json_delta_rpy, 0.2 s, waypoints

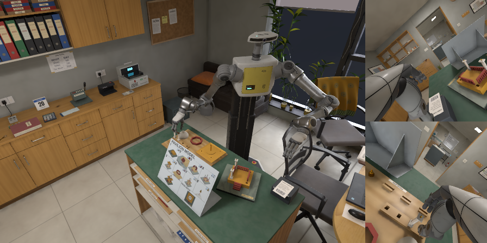R 213 -624 126, 0 -1 -100, 60 -80 0, 39, tips 14 23 134, 25 78 135, 7 79 135, -11 43 71. L 696 29 232, 28 -31 -91, -62 67 -42, 104, tips 9 10 133, 25 -112 135, 6 -113 135, -11 -113 131. Base. Camera 1665 -641 1183, -83 3 -56, 7 100 -5

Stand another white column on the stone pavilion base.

{"right": {"position": {"x": 1.2, "y": 0.3, "z": -7.5}, "thumb": {"thumb_x": -0.2, "thumb_y": 0.8, "thumb_z": -0.6}, "index": {"index_x": 0.0, "index_y": 0.8, "index_z": -0.1}, "middle": {"middle_x": -0.2, "middle_y": -0.1, "middle_z": -0.2}, "ring": {"ring_x": 0.0, "ring_y": -0.3, "ring_z": 0.4}}, "left": {"position": {"x": 0.0, "y": -0.1, "z": 0.1}, "thumb": {"thumb_x": 0.0, "thumb_y": -0.1, "thumb_z": 0.0}, "index": {"index_x": 0.1, "index_y": -0.1, "index_z": 0.0}, "middle": {"middle_x": 0.0, "middle_y": 0.1, "middle_z": 0.0}}, "base": {"forward": -0.1, "left": 0.0, "turn_left": 0.0}}
